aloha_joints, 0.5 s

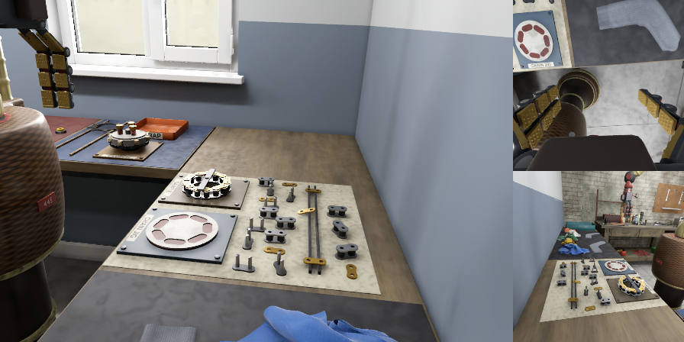R joints 36 0 22 107 0 50 -36, 412 -277 1124, 0 0 -100, 0 -100 0, 132. Torso joints 288. Base. Camera 792 -734 1261, -13 92 -37, 99 15 4
[0.624, 0.007, 0.392, 1.862, 0.001, 0.880, -0.625, 1.00, 0.288, 0.000, 0.000, 0.000]

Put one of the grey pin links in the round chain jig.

[0.631, -0.003, 0.392, 1.872, 0.004, 0.877, -0.633, 1.00, 0.288, 0.044, 0.001, 0.000]
